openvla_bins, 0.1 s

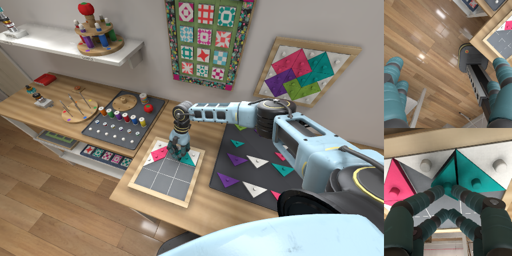R -66 118 703, -16 82 55, 90 35 -26, 7, tips 18 -12 131, 19 11 132, -19 6 130, -19 -6 130. L -515 -56 211, 0 61 79, 93 -28 22, 112, tips 19 66 131, 19 -66 131, -19 -66 131, -19 66 131. Base. Head -21 52. Camera 685, 0 -61 -79

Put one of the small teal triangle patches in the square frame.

129 129 130 128 128 128 0 128 128 128 128 128 128 128 128 128 128 128 128 128 128 128 128 128 128 255 128 128 128 128 128 128 128 128 128 128 128 128 128 128 128 128 128
